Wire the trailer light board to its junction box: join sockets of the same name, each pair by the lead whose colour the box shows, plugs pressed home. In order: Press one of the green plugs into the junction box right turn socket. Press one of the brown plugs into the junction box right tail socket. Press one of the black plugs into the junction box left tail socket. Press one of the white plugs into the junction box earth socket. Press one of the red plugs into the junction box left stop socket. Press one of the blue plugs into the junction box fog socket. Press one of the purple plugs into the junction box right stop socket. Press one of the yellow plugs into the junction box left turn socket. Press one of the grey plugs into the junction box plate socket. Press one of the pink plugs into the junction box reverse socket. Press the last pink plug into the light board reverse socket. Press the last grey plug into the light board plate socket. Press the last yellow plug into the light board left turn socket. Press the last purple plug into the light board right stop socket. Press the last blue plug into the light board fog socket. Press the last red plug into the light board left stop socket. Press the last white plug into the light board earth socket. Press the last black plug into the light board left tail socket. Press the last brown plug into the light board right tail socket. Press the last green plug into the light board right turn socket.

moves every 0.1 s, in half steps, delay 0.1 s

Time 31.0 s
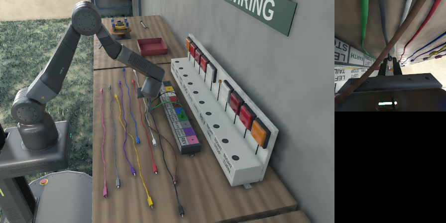C535 R469674540484563576402500480013e424563488

R394456499451506490500
R394460499446506492500
R418458509443506493500
R453450520446506492500
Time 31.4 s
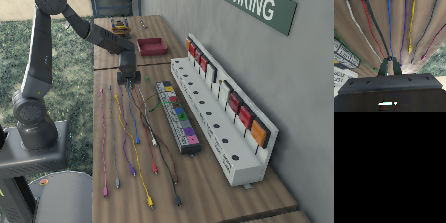C535 R448665540492587548401500484013e395547491

R503444538446504492500
R546444549446506492500
R579462551445508493500
R598480542445508493500
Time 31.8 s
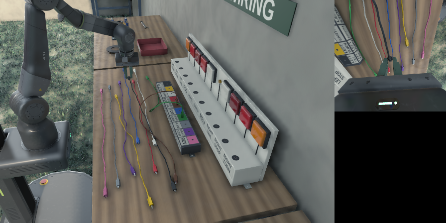C535 R451653549499600509401500488013e384545498

R610498535445506493500
R616508529446506496500
R618514526446506496500
R614518524448504495500
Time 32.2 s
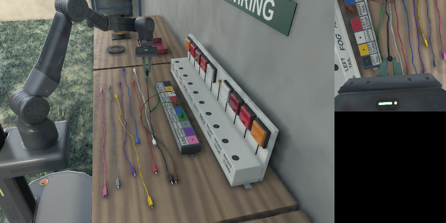C535 R475652557502595468400500493013e402561521

R600532521458504498500
R583546514469504499500
R554550504
R530542500496500500500
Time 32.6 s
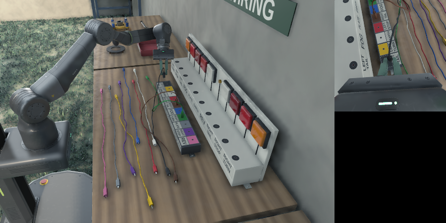C535 R494658562502582443400500496013e421593540

R513524498
R504512497
hold
R499500497
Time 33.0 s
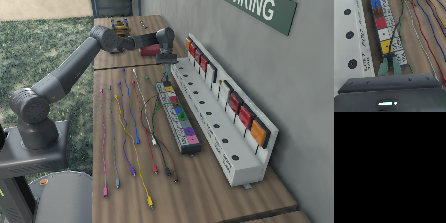C535 R498664562502581442400500496013e424601542

R499500497
hold
hold
R499502497
R499508497
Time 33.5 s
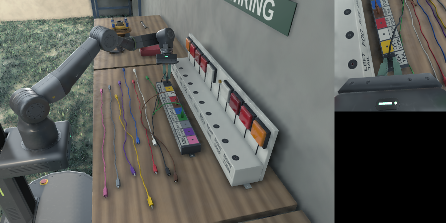C535 R498665562502581442400500496013e424601542

R499512497
R499512497
R497512496
R499518497
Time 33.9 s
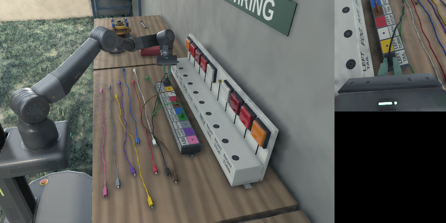C535 R498667562503581442400500496013e425602542

R499522497
R499526497
R499530497
R499524497
